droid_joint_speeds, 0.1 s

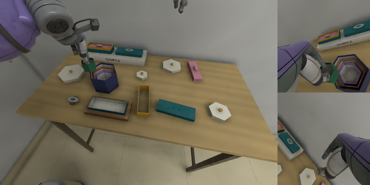R joints 134 46 -81 86 -105 82 -140, 618 -222 1154, 1 0 -100, 100 0 1, 15, tips 15 26 124, 15 67 125, 6 44 74, -10 40 66. L joints 119 40 -87 105 56 -83 75, 582 123 1003, 0 0 -100, -99 -15 0, 5, tips 16 -33 122, 17 -61 123, 6 -44 73, -10 -41 65. Torso joints 410. Base. Camera 169 -12 1284, 62 -10 -78, -16 -99 0

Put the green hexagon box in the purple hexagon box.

[-0.02, 0.01, -0.01, 0.02, -0.01, -0.01, 0.02, 0.85, 0.000, 0.000, 0.000, 0.000, 0.000, 0.000, 0.000, 0.000, 0.000, 0.000, 0.000, 0.000, -0.07, -0.33, -0.03, -0.18, -0.08, -0.04, 0.20, 0.75, 0.000, 0.000, 0.000, 0.000, 0.000, 0.000, 0.000, 0.000, 0.000, 0.000, 0.000, 0.000, 0.010, 0.000, 0.000, 0.00]
